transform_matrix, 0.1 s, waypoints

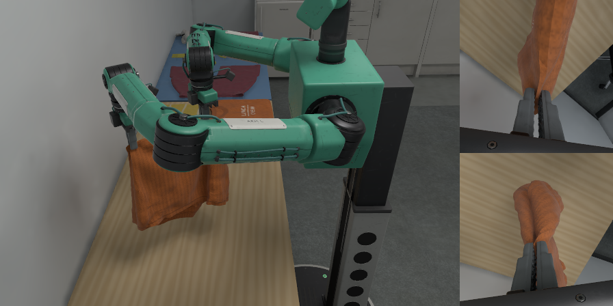R 424 -23 1255, -1 1 -100, -52 86 1, 3. L 629 99 1254, 0 0 -100, -52 85 -1, 6. Base. Camera 302 1088 1896, 3 -82 -57, -100 -2 -3
right matrix: -0.856 -0.517 -0.007 0.424 -0.517 0.856 0.006 -0.023 0.003 0.008 -1.000 1.255; gripper: 0.003
left matrix: -0.855 -0.519 0.004 0.629 -0.519 0.855 -0.004 0.099 -0.001 -0.005 -1.000 1.254; gripper: 0.006
base: 0.000 0.000 0.000

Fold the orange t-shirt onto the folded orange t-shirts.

right matrix: -0.789 -0.614 -0.001 0.436 -0.614 0.789 0.001 -0.045 0.001 0.001 -1.000 1.256; gripper: 0.000
left matrix: -0.790 -0.613 0.003 0.625 -0.613 0.790 -0.004 0.100 0.000 -0.005 -1.000 1.256; gripper: 0.007
